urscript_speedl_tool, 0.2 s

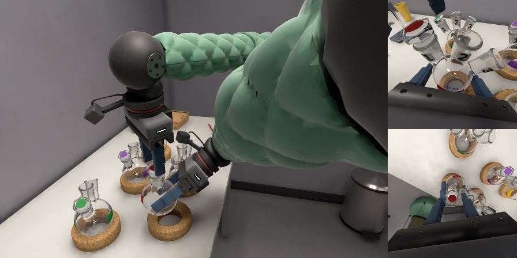R -90 257 413, 0 99 15, -57 -12 82, 43. L -90 370 443, -80 55 -23, -7 29 96, 84. Camera 463, -1 41 91, 100 3 0

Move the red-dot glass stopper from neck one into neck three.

speedl(in_tool([0.001, -0.002, 0.048, 0.00, 0.00, 0.00]), a=5) # right
rq_move(156) # right
speedl(in_tool([0.000, 0.000, 0.000, 0.00, 0.00, 0.00]), a=5) # left
rq_move(101) # left
